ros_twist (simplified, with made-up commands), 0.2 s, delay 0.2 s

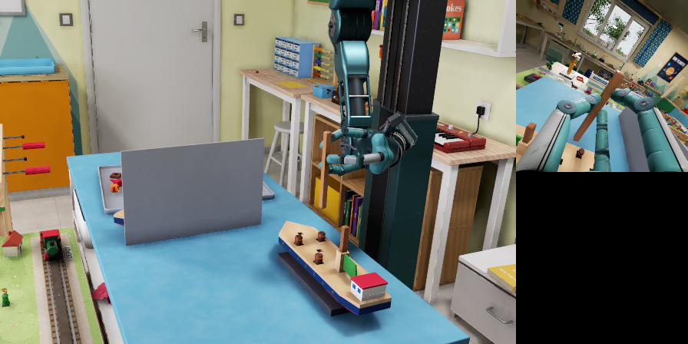R 302 519 275, 97 22 -2, 22 -97 -1, 22, tips 0 -11 155, 21 12 156, -21 12 156. Base. Camera 690 1544 624, -21 -92 -34, -98 21 3

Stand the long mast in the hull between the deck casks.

twist: {linear: {x: 0.001, y: 0.001, z: -0.090}, angular: {x: 0.00, y: 0.00, z: 0.00}}
gripper: {position: 0.007}
thumb: {thumb_x: 0.000, thumb_y: 0.000, thumb_z: 0.000}
index: {index_x: 0.000, index_y: 0.000, index_z: 0.000}
middle: {middle_x: 0.000, middle_y: 0.000, middle_z: 0.000}
cmd_vel: {linear: {x: 0.000, y: 0.000}, angular: {z: 0.00}}
